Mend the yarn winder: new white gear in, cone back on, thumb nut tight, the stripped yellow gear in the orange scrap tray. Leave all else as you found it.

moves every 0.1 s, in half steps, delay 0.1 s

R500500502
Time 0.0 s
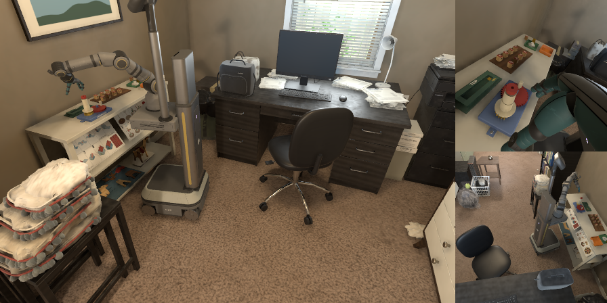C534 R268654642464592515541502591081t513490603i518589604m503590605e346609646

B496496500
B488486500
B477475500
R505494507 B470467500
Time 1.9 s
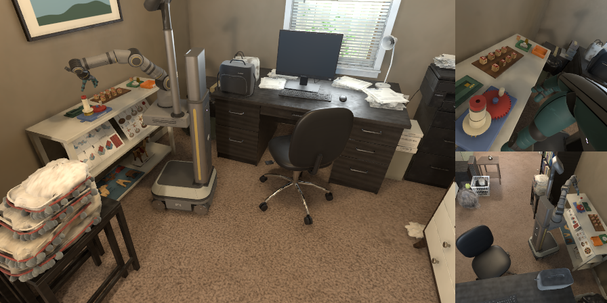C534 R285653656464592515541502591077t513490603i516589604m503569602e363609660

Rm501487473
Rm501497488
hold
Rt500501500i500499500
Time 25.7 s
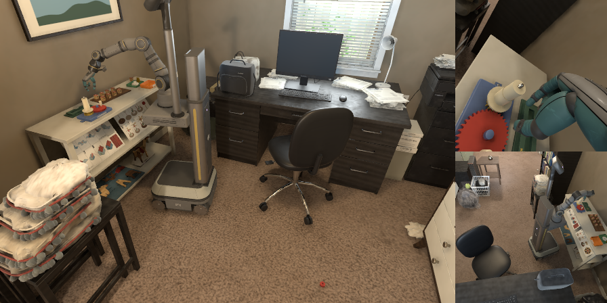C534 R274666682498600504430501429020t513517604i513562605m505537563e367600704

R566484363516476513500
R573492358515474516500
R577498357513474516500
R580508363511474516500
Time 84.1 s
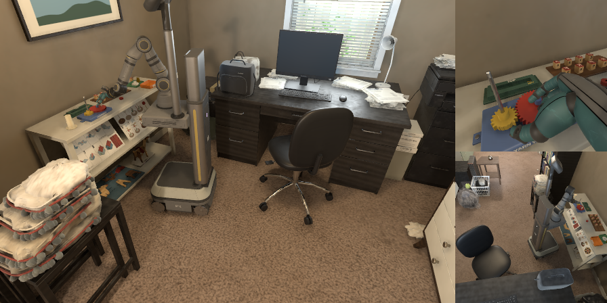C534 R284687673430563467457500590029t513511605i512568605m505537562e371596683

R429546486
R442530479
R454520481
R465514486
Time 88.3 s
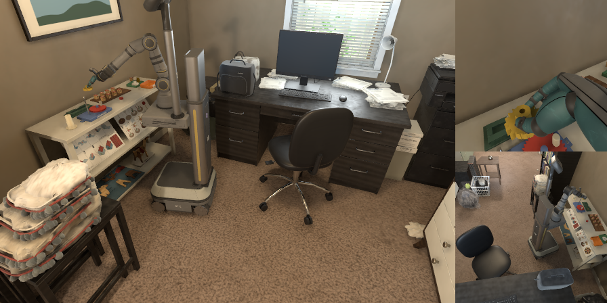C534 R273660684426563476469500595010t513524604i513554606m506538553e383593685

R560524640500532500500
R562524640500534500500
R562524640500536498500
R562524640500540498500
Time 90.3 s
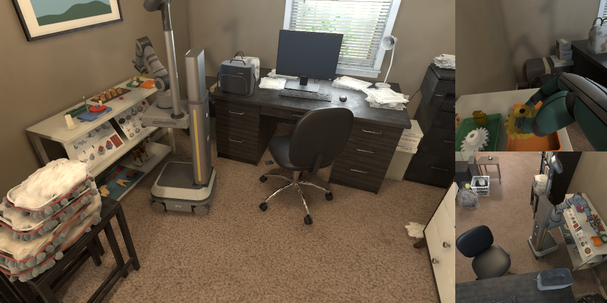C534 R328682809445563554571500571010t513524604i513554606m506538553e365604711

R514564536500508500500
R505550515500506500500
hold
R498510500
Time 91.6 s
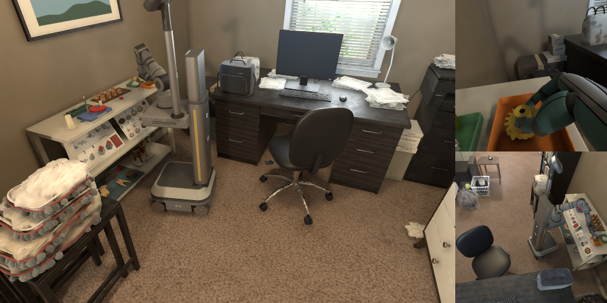C534 R332701818449563558575500566010t513524604i513554606m506538553e356616721

R498510500
hold
hold
R500500500
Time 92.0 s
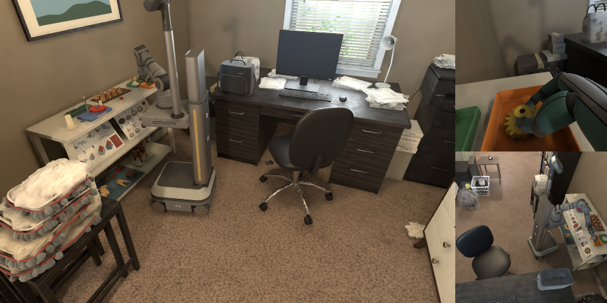C534 R332704817449563558575500566010t513524604i513554606m506538553e356618723

hold
Rt500506499i501492498
Rt500502499i500497499
Rt500499500i500501500
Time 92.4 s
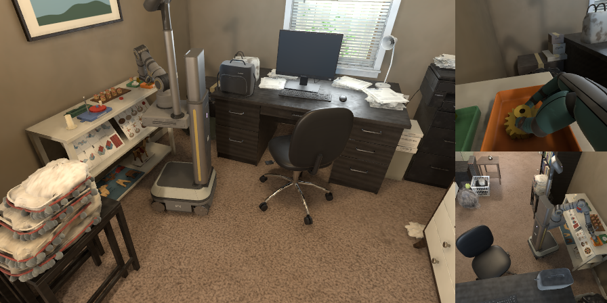C534 R332704817449563558575500566010t513523605i513554606m506538553e356618723

R500498500i500502500
R500496500t500499500i500502500
R500492500t500498500i500502500
R502486498t500495500i500506500m500500501
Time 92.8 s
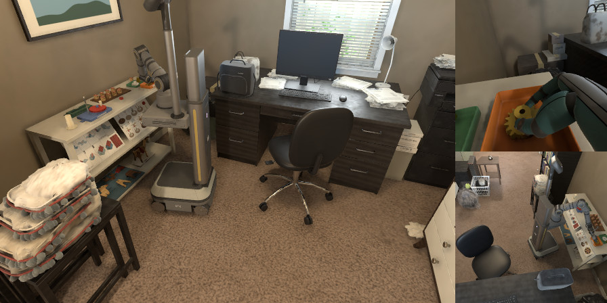C534 R332704818449563558575500566013t513522605i512556606m506538553e356618723

R503478495t500492500i500508500m500499504
R503468493t500495500m500498506
R496444490500502500500t500497500m500499506
R484426489502506502500m500500505
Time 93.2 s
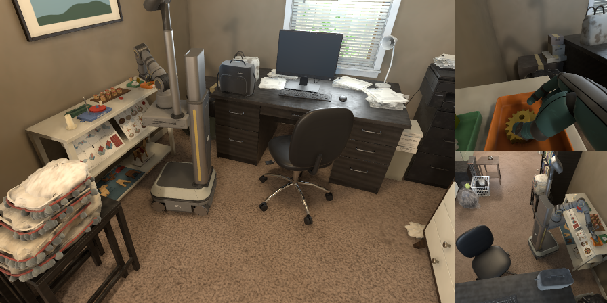C534 R332699817449563558575500566022t512515605i512564606m506536558e357616721

R446428491502510502500
R408450495504514501500m500500502
R384480499502516502500
R385506503502516502500
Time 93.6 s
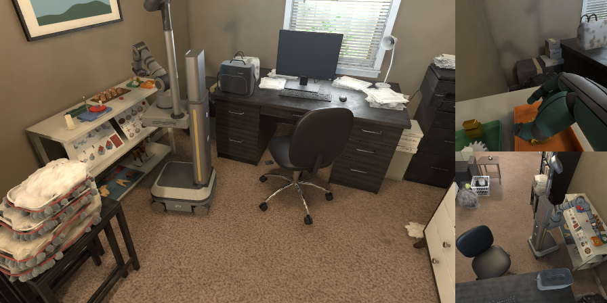C534 R322688816452562563579500561023t512515605i512565606m506536562e357612716

R404526508502512502500
R425538513502510502500
R450542515
R468538516500504502500
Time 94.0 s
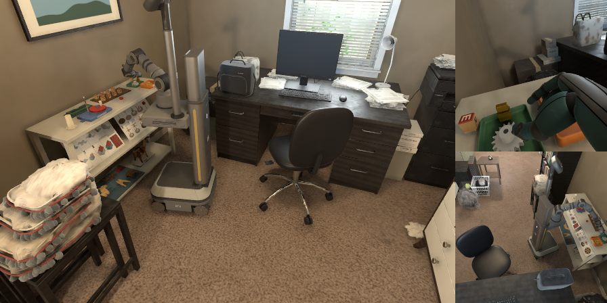C534 R306692817457561567584500554023t512515605i512565606m506536562e349623720

R486524511
R495512505
hold
R500500500
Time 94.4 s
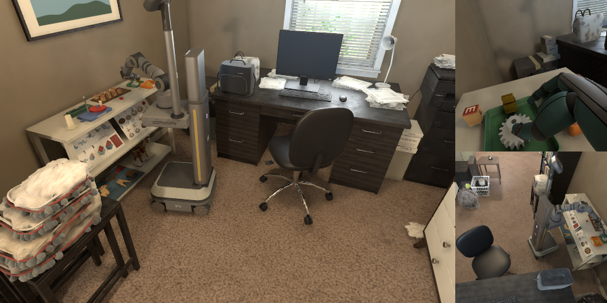C534 R303697819458560567585500553023t512515605i512565606m506536562e347630723

hold
R498502502
R491516510
R485532519
R482540523
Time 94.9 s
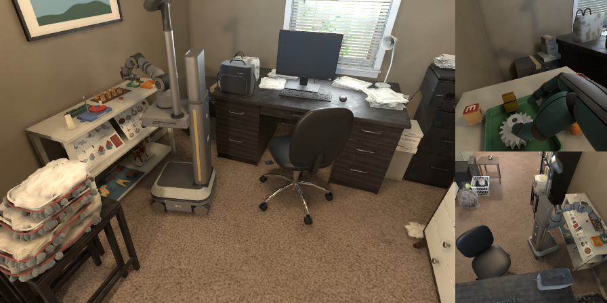C534 R302698820457560567585500553023t512515605i512565606m506536562e347631723

R484536523
R491522516
R495510507
hold
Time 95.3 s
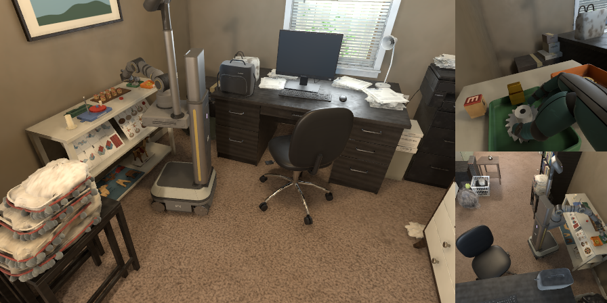C534 R299704824458560567585500553023t512515605i512565606m506536562e345640727

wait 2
Rt500506500i500492500
Rt500512500i500487500
Rt500512500i501486500
Rt500510500i501492499
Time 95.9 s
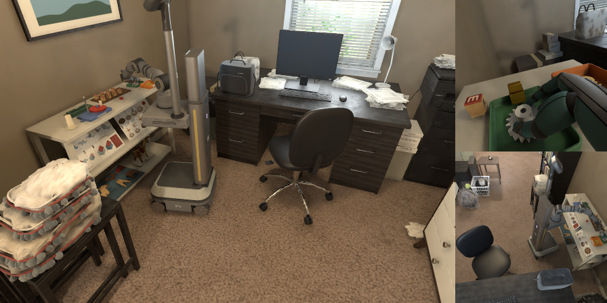C534 R299704824457560567585500553015t512520605i512558606m506536562e345641727

Rt501501499
Rt501506498i501491497m500500499
Rt501508497i502489497m500500497
Ri501491497
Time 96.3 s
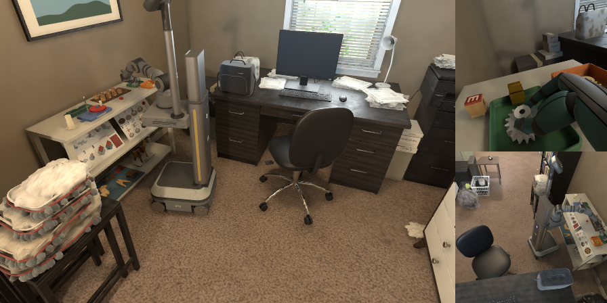C534 R299704824457560567585500553011t513522605i513553606m506536562e345641727

Rt500511497i501490497m500500497
R500496500m500500497
R500478500t501510498
R500454498
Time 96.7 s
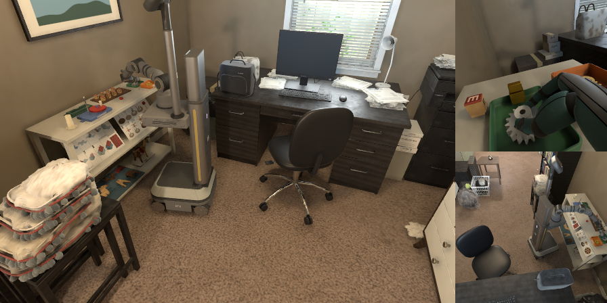C534 R299704824457560567585500553010t512522605i513553606m506537558e345641727

R499422494500496500500m500500497
R497396484500490500500
R493382461500484500500
R489384433500478500500m500501498
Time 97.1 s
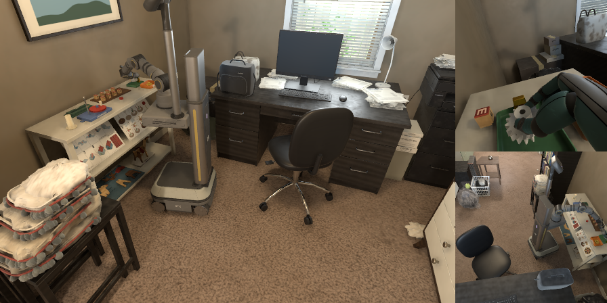C534 R299693823456560566583500555010t513522605i513553606m506537555e348632725

R482400404500474500500
R478420384500472500500
R474442371500468500500
R473460365500466500500
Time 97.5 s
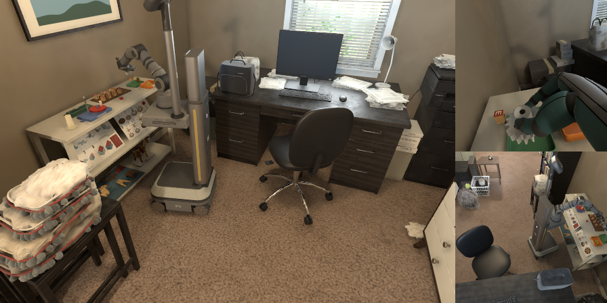C534 R296674808446560559574500567011t513522605i513553606m506538553e355613714

R472474361500462500500
R470482359500462500500
R470486359500460500500
R470488359500458500500
